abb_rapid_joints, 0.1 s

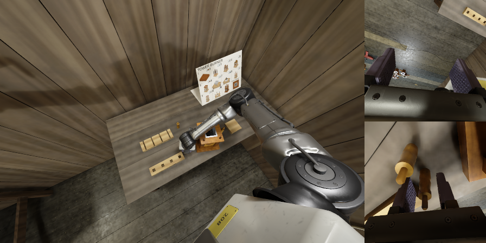R joints 55 42 -110 107 48 -61 124, 347 -196 847, 0 0 -100, -69 -72 0, 38. L joints 160 68 -127 114 124 -108 44, 352 380 1466, 0 0 -100, 0 -100 0, 94. Torso joints 516. Base. Head -40 63. Camera 208 -41 1646, 35 -29 -89, -65 -76 0
T_ROB_R: MoveAbsJ [55.5,42.1,-109.6,106.5,48.1,-60.5,124.5], vmax, fine, tool0;
T_ROB_R: g_MoveTo 38.0;
T_ROB_L: MoveAbsJ [160.2,67.8,-126.7,114.2,123.7,-107.9,43.6], vmax, fine, tool0;
T_ROB_L: g_MoveTo 94.0;
Set_torso [516.3];
Set_base [0.0,0.0,0.0];
Set_head [-40.2,62.9];

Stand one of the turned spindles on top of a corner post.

T_ROB_R: MoveAbsJ [55.1,41.9,-109.6,106.0,47.8,-60.2,124.4], vmax, fine, tool0;
Set_base [0.0,0.1,0.0];
Set_head [-40.1,62.9];
